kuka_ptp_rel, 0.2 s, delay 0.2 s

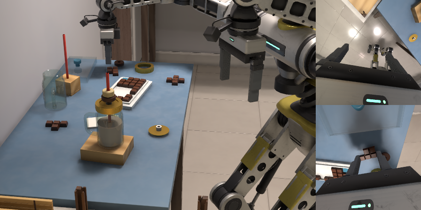R joints 116 67 -121 69 -78 86 19, 460 -514 58, 0 1 -100, -34 -94 -1, 48. L joints 149 47 -126 82 -55 107 -153, 420 319 296, 0 0 -100, 0 -100 0, 110. Torso joints 300. Base. Camera 966 1188 762, -34 -82 -45, -92 38 0

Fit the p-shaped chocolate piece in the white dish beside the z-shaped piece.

R: PTP_REL {A1 0.03, A2 0.03, A3 -0.10, A4 0.28, A5 -0.19, A6 -0.15, A7 0.33}
